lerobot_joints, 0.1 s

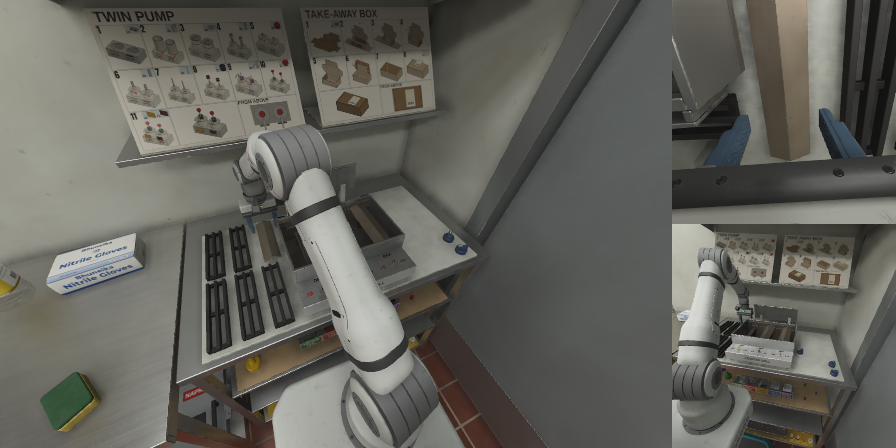R joints -14 39 85 0 57 12, 651 149 969, 0 0 -100, -3 100 0, 70. Torso joints 506. Base. Camera 1 121 1542, 68 -25 -68, -35 -94 0
{"j1.pos": -14.1, "j2.pos": 38.7, "j3.pos": 84.6, "j4.pos": -0.1, "j5.pos": 56.7, "j6.pos": 12.2, "grip.pos": 63, "t1.pos": 505.5, "forward.pos": 0.0, "left.pos": 0.0, "turn_left.pos": 0.0}

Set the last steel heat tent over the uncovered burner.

{"j1.pos": -14.2, "j2.pos": 39.0, "j3.pos": 84.7, "j4.pos": -0.2, "j5.pos": 56.2, "j6.pos": 12.3, "grip.pos": 63, "t1.pos": 505.4, "forward.pos": 0.2, "left.pos": 0.0, "turn_left.pos": 0.0}
